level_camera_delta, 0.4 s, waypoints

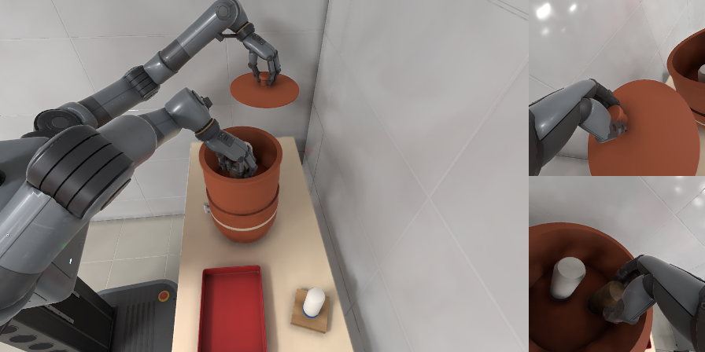R -69 581 560, 1 100 0, 96 0 -29, 52, tips 17 12 124, 27 81 125, 6 81 124, -13 40 67. L 7 480 877, 9 100 -4, -91 10 40, 19, tips 17 -29 123, 25 -65 125, 6 -64 124, -14 -58 121. Camera 908, 1 74 68, 100 -2 0

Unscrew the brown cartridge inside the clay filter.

R499499499501500500476t500507499i500497500m500496499r500500499 L499497500500499500486t505463483i498525490m500516492r500500500
